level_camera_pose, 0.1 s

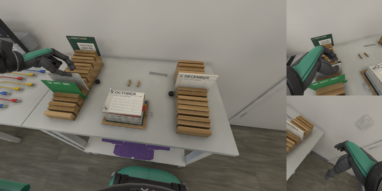R 447 206 202, -1 100 1, 13 -1 99, 96, tips 15 -12 123, 21 106 124, 4 106 125, -13 107 122, -28 104 102. L -298 306 355, 50 86 11, -5 15 -99, 17, tips 15 -31 125, 24 -63 125, 7 -63 125, -10 -40 66, -21 -39 60. Base. Head 8 45. Camera 464, -2 80 60, 100 2 0
R612552300499600501513499599096t500500500i500500500m500500500r500500500l500500500 L426577339550586511495515401017t500500500i500500500m500500500r500500500l500500500 B500500500 E500500

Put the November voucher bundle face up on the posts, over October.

L425581339550586511494516401017i500501500l501500499
